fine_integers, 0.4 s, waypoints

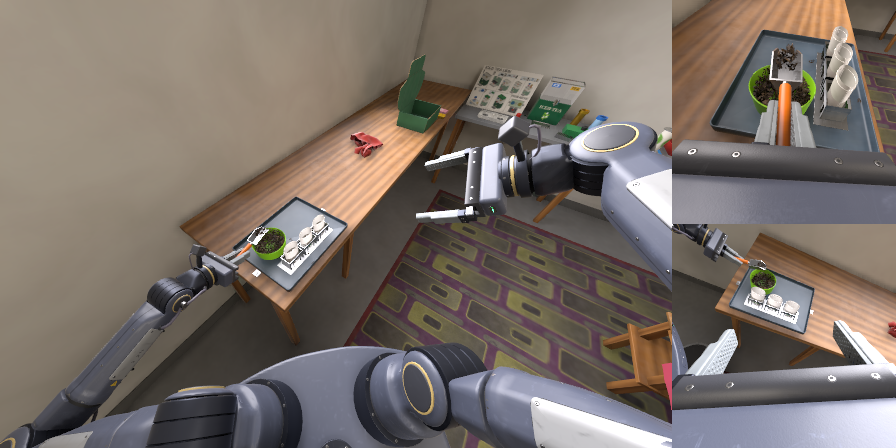R 347 -229 434, 53 61 -59, 84 -43 33, 110. L 487 224 112, 72 -55 -41, -61 -79 0, 13. Base. Camera 48 12 719, 64 -13 -76, -17 -98 2
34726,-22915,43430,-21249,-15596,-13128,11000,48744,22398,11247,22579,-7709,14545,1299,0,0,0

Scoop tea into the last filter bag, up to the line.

34714,-22924,43428,-21247,-15579,-13125,11000,48252,21296,11233,23027,-7110,14635,14,5,-17,-1
